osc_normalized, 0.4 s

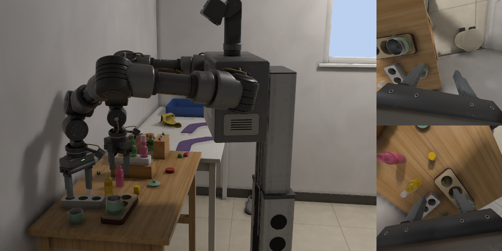R 472 -62 142, 0 0 -100, -76 64 0, 66. L 577 198 168, -1 1 -100, 58 81 0, 73. Camera 309 1539 733, -6 -96 -26, -100 7 0

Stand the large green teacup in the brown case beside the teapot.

[-0.038, -0.569, 0.045, 0.000, 0.000, 0.000, -0.20, 0.158, -0.397, -0.362, 0.006, 0.004, -0.317, -0.33]
